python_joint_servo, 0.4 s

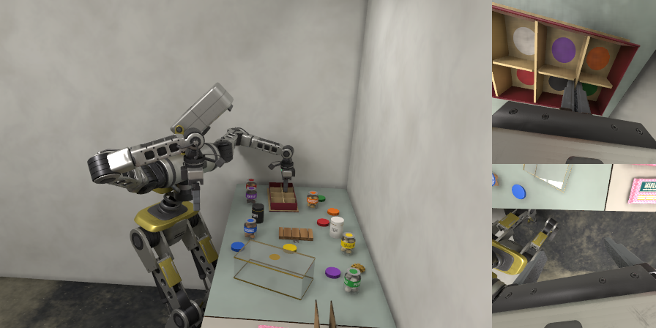R joints 140 53 -107 109 125 -104 5, 350 -233 340, 0 0 -100, 76 -65 0, 110. L joints 95 125 -106 99 85 -79 14, 144 613 37, 0 0 -100, -63 78 0, 2. Torso joints 320. Base. Camera 1273 -1096 938, -59 72 -35, 77 64 2
right.servo_j([2.448, 0.934, -1.860, 1.895, 2.187, -1.814, 0.094])
right.gripper.move(0.110)
left.servo_j([1.659, 2.182, -1.855, 1.736, 1.485, -1.371, 0.248])
left.gripper.move(0.002)
torso.move(0.320)
base.move(0.000, 0.000, 0.000)

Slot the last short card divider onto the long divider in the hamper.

left.servo_j([1.660, 2.188, -1.858, 1.742, 1.480, -1.361, 0.257])
left.gripper.move(0.020)
